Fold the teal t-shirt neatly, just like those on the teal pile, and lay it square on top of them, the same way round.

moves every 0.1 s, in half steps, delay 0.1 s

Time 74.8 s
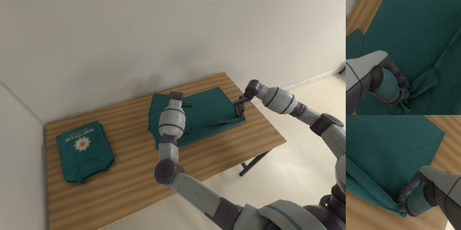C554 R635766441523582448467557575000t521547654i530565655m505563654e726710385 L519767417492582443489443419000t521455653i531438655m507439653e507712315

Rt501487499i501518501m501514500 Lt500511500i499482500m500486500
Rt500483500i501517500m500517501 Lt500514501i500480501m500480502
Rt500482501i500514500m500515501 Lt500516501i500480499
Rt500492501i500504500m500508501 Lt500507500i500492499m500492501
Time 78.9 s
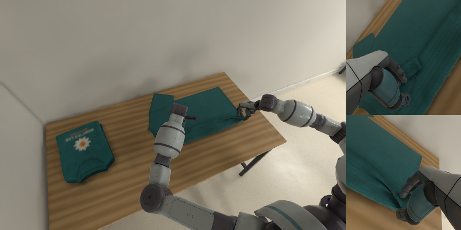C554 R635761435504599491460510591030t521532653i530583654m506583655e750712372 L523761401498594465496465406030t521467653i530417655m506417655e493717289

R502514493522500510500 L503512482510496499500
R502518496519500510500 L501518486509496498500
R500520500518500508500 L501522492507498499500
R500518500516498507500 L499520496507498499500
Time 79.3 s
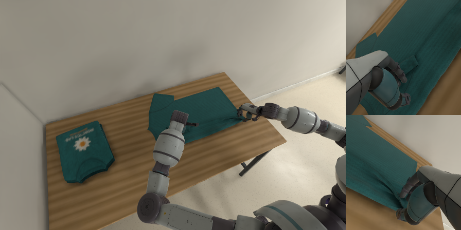C554 R636764435497600506460494591030t521532653i530583654m506583655e756714367 L523764397500596472498472404030t521467653i530417655m506417655e491720280

R498512504511500504500 L500514500
R498506507504500502500 L500506503
R495502512 L501500510
R495502515 L500502513
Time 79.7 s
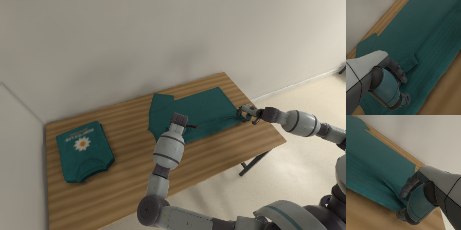C554 R635766436495599512460487591030t521532653i530583654m506583655e758716364 L523766397500597474499474403030t521467653i530417655m506417655e491721278

R493502519 L500502518
R493500522 L500500521
R491500523 L501500526
R492500528e485496513 L501500528
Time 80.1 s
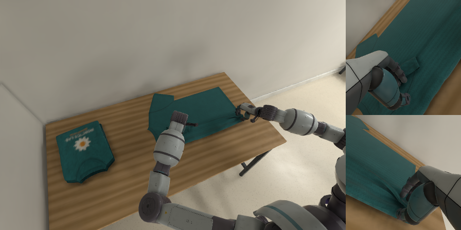C554 R634766439494599512459487591030t521532653i530583654m506583655e755717365 L523766400500597474499474403030t521467653i530417655m506417655e492721281

R489500530 L499500533
R489500530 L500498534
R491500521 L501500523
hold
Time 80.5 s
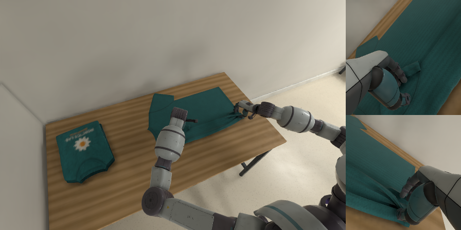C554 R631766446495599512459487591030t521532653i530583654m506583655e752716368 L524766408500596474499474404030t521467653i530417655m506417655e494722287

L500500500
hold
hold
hold
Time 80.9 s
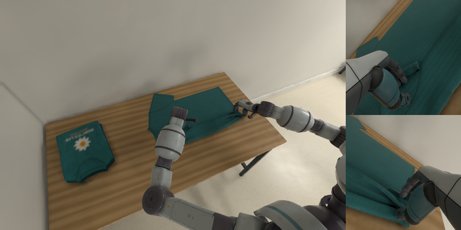C554 R631766446495599512460487591030t521532653i530583654m506583655e751717368 L524766408500597474499474403030t521467653i530417655m506417655e495722288

hold
hold
R503498492508500503500 L500500506
R505498485516500507500 L498500513
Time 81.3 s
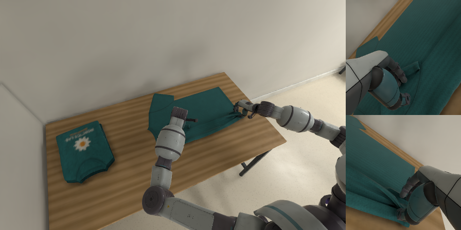C554 R631766446494599512460487590030t521532653i530583654m506583655e751717368 L524766408500597474499474403030t521467653i530417655m506417655e495722288

R509500479519500507500 L499500517
R507500481518500508500 L500498516501502502500
R507500481519500510500 L500500516
R507498481518500508500 L499500517e502492514
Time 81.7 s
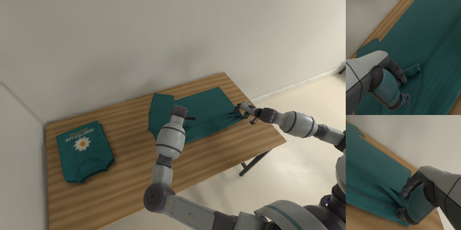C554 R633765443489596525461473588030t521532653i530583654m506583655e756719363 L523766411499597474498474403030t521467653i530417655m506417655e496722290

R507498481514500507500 L499500517
R507500484510500505500 L499498517
R506504482507500502500 L500500516
R506502482507500502500 L499500514
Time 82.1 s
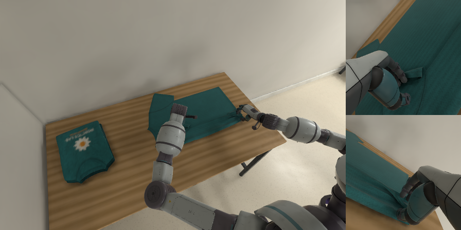C554 R634765440485593533462463585030t521532653i530583654m506583655e761721358 L523766415499597474498474403030t521467653i530417655m506417655e497720293

R507500481 L499500514
R507500481505500503500e517496489 L497500515
R507500481505500503500e515496487 L499500517
R507502481504500502500 L499502514
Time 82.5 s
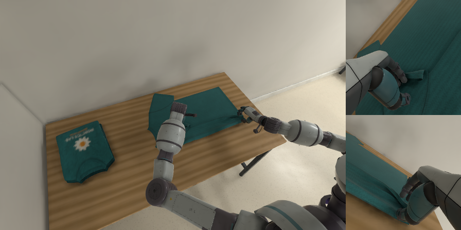C554 R635765436483591537463459583030t521533653i530583654m506583655e763721355 L523766418499597474498474403030t521467653i530417655m506417655e498720296

R505500488503500500500 L501500510
hold
hold
hold
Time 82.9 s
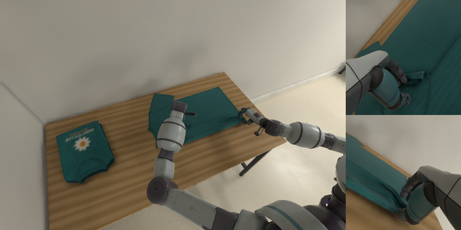C554 R636765434483590539463457583030t521533653i530583654m506583655e765721353 L523766419499597474498474403030t521467653i530417655m506417655e499720298

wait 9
R502492499 L498498504
R503484497 L498498507
R503482497 L498498510
R500488500 L498500510
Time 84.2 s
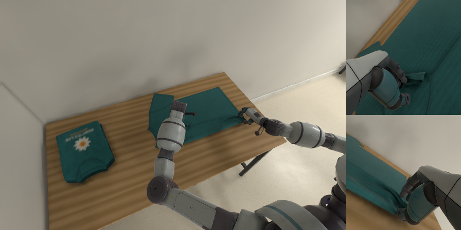C554 R636763434483591539463458583030t521533653i530583654m506583655e766720353 L523766420499597474498474403030t521467653i530417655m506417655e499720298

R497494505497498500500 L496500511
R493500511496500498500 L496500511
R493502519496500498500 L498500510
R491504523496500498500 L498500510
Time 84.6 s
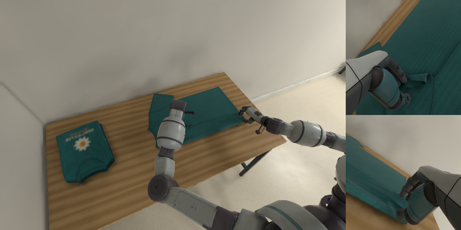C554 R636762435483591538463459583030t521533653i530583654m506583655e765720354 L522766422499597474498474403030t521467653i530417655m506417655e500719300

R491502529496500498500 L496500511
R489504528496500498500 L496500511500498500500
R489504528496500498500 L496500511
R490506525495500497500e481496521 L498498513
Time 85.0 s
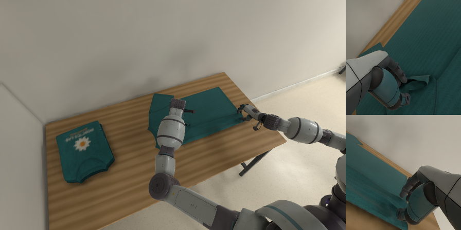C554 R634763440485592535462462584030t521533653i530583654m506583655e761720357 L522766424499597474498474403030t521467653i530417655m506417655e501719302

R489504528495500497500 L496498514
R489504528493500498500 L496498514
R488506526493500498500 L498500513
R488504526495500497500 L498498513
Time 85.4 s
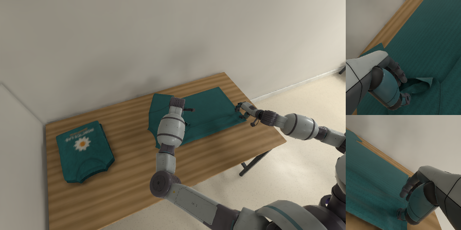C554 R632764445486594531462466586030t521533653i530583654m506583655e757720361 L521765427500597474499474403030t521467653i530417655m506417655e502719304

R489502528496500498500 L496500511
R488500526496500498500 L496498511
R488500526496500498500 L496500511
R487500527496500498500 L496498511
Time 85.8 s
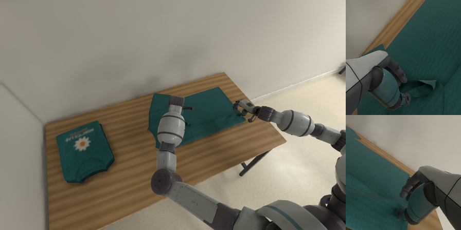C554 R630765450488595527461470587030t521533653i530583654m506583655e753720365 L520765429500597474499474403030t521467653i530417655m506417655e503718306

R489502528496500498500 L496498511
R488500526496500498500e480492520 L498498510
R493500516 L498498507
hold
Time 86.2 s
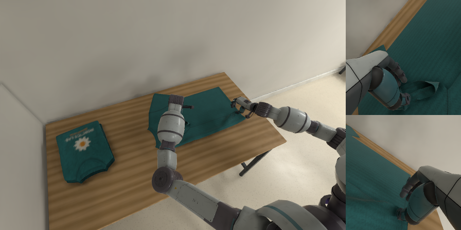C554 R627765456489596524461474588030t521533653i530583654m506583655e748720368 L519765432500597474499474403030t521467653i530417655m506417655e504717308

hold
hold
hold
hold
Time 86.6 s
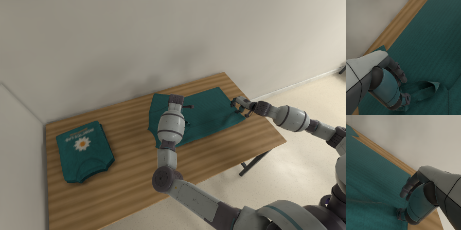C554 R627765456489597524460474588030t521533653i530583654m506583655e748719369 L519765432500597474499474403030t521467653i530417655m506417655e504717309

hold
R500496503 L498496486508498501500
R500494503499500498500 L498492473517496501500
R498492501 L494492465523494502500
R497492503 L494490468524492500500
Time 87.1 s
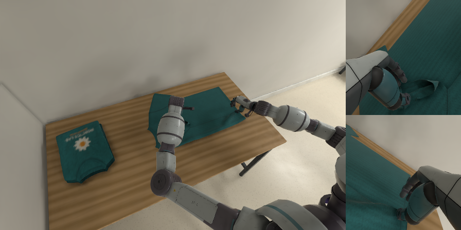C554 R627765457489597523460474588030t521533653i530583654m506583655e748719370 L519764430499598480500480402030t521467653i530417655m506417655e502719303

R498492504 L495494470523492499500
R500494506497500500500 L498494476523494499500
R498494504 L497496479524494500500
R498492504 L496496480524494500500e483512441
